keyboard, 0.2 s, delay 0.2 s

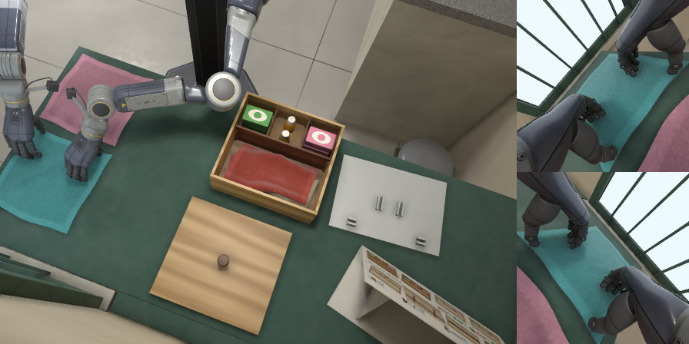R -561 1112 502, -1 100 -2, -2 -2 -100, 58, tips 15 10 125, 21 83 126, 4 83 125, -12 84 122, -27 86 109. L -416 1113 445, 0 100 -2, 65 2 76, 59, tips 15 -9 125, 21 -83 125, 4 -83 125, -13 -84 122, -27 -86 109. Base. Camera 1130, 6 93 36, 100 -7 0

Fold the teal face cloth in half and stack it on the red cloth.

R> f1 x17 thumb 0 5 0 index 0 -4 -1 middle 0 -4 0 ring 0 -5 0 little 0 -4 0 L> x17 thumb 0 -6 1 index 0 5 0 middle 0 5 0 ring 0 5 0 little 0 6 0
